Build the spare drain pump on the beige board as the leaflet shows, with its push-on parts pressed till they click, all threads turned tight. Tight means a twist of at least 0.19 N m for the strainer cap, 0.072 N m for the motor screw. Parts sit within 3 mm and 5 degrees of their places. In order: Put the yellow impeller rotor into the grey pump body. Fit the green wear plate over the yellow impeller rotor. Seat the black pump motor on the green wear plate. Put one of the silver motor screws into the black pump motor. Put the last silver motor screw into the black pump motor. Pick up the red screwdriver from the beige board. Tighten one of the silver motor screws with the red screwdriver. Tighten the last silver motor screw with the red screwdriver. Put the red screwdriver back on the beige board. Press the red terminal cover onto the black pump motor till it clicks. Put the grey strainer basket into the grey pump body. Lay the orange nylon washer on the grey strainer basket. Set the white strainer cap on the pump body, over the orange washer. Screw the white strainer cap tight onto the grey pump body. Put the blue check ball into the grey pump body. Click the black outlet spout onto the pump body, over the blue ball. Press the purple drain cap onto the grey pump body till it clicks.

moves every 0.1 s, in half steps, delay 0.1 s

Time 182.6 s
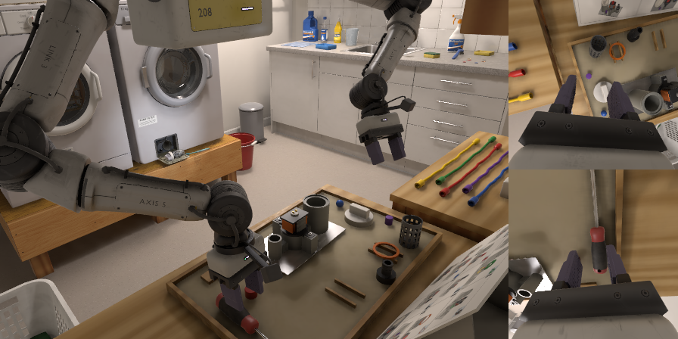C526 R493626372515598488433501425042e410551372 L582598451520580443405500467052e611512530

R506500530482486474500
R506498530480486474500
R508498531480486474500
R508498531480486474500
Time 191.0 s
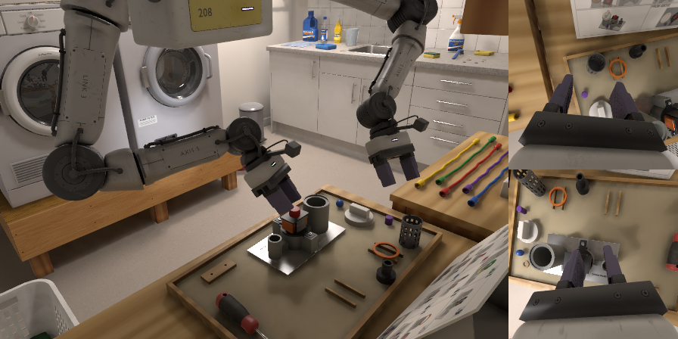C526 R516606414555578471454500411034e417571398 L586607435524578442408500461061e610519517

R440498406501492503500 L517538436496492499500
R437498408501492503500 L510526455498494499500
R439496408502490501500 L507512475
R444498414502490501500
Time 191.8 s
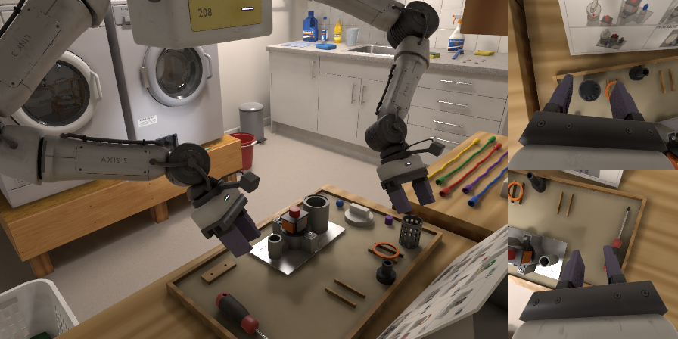C526 R494605380556580478464499407034e393542372 L589614422528577442410500456061e606526504

hold
hold
L503516497
L505532493501500498500
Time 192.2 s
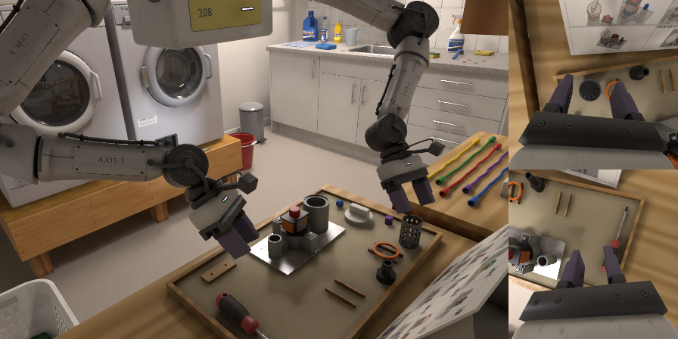C526 R494605380556580478464499407034e393542372 L590616422528577442410500456061e606527504

L503536492
L503530492
L503518497
hold
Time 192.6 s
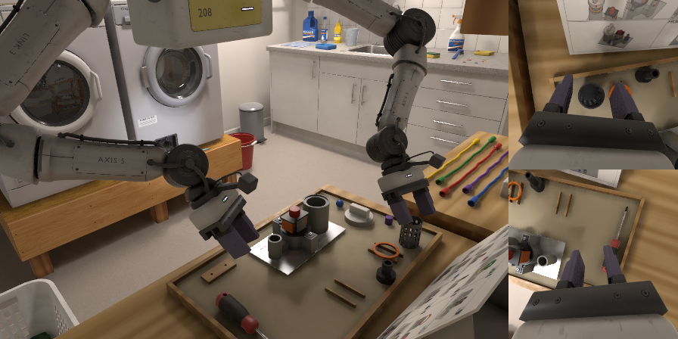C526 R494605380556580478464499407034e393542372 L590622420528577442410501456061e603531501

hold
hold
L500500500500500500480
hold
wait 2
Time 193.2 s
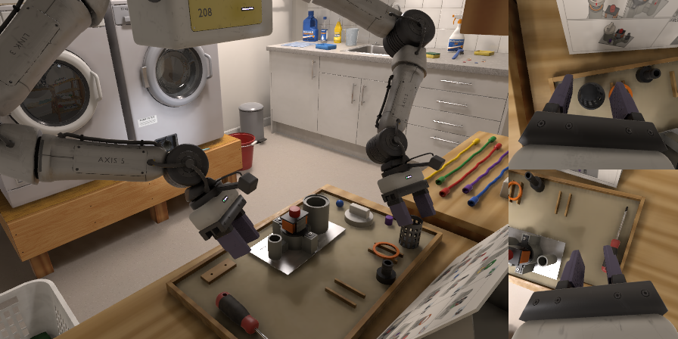C526 R494605380556580478464499407034e393542372 L590622420528577442410500456055e603531501

hold
hold
hold
hold
L488478504
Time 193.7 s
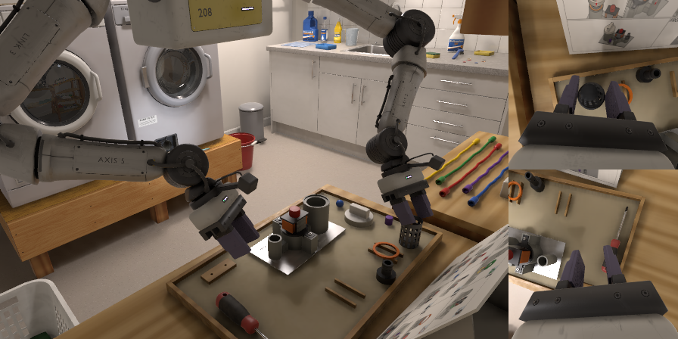C526 R494605380556580478464499407034e393542372 L590622420528577442410501456044e603531501

L473456510500498500500
L446450519e511482510
L420456529500498500500e504494508
L407460535500498500500e498506506
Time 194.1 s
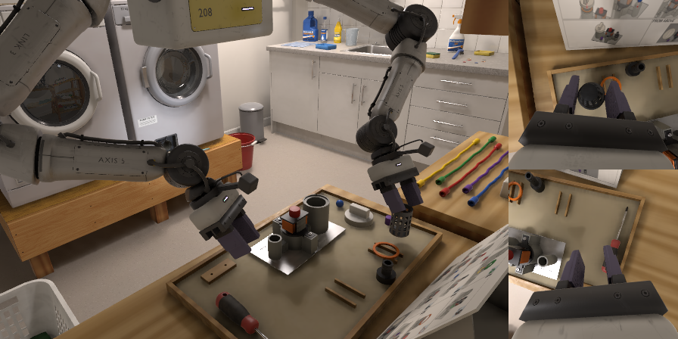C526 R494605380556580478464499407034e393542372 L582614423529577443410501456044e605528503

L407460535500496500500e493514502
L406460532
L404460531500498500500
L406460532500498500500
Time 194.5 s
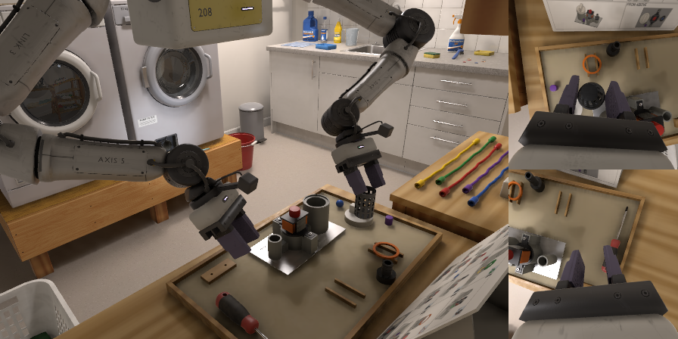C526 R494605380556580478464499407034e393542372 L560604431530577443411501454044e603532503

L408460533500498500500
L410462532500496500500
L420472529
L446496519
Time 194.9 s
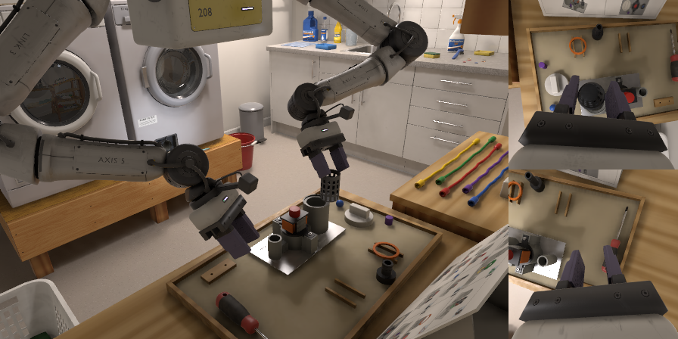C526 R494605380556580478464499407034e393542372 L541596438531577444412501452044e597540499

L473520510
L490522503
hold
hold
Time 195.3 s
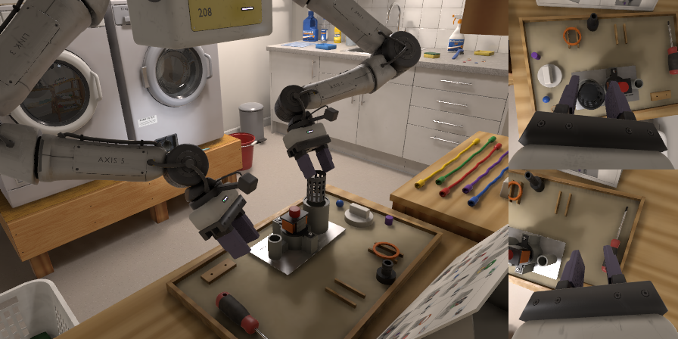C526 R494605380556580478464499407034e393542372 L537599439532577444412501452044e595543498

hold
hold
L502502501e502496494
L502504501
L502506501
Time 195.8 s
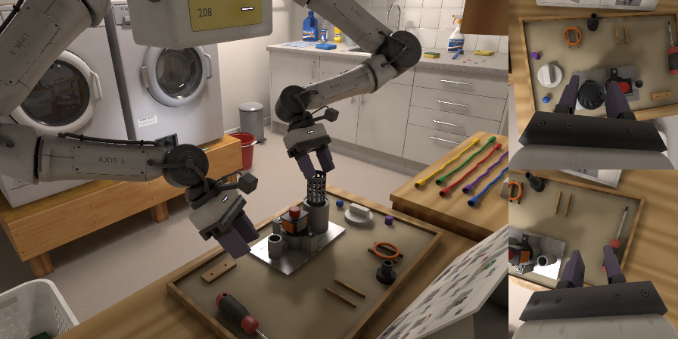C526 R494605380556580478464499407034e393542372 L538600439532577444412501452044e595543497

L502508501
L500510500
L500510500
L500508500502500501500
